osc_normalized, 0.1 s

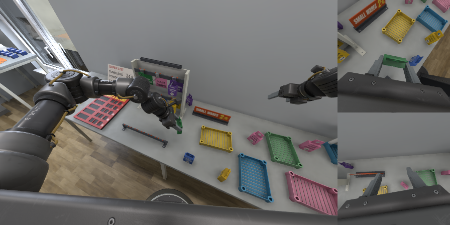R 570 -508 324, 57 -10 -82, -18 -98 0, 69. L 477 -28 194, 9 -57 -81, -99 -15 0, 53. Base. Camera 128 4 691, 65 4 -76, 6 -100 0

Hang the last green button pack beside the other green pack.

[-0.053, -0.144, -0.082, 0.000, 0.003, -0.029, -0.26, 0.091, 0.126, 0.044, -0.001, 0.002, 0.132, 0.08, 0.000, 0.000, 0.000]
